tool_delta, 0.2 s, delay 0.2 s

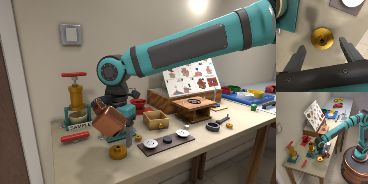R -63 287 461, 0 100 0, 87 0 -49, 76. Camera 344, 0 27 96, 100 -1 0

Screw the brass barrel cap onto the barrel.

R501500540
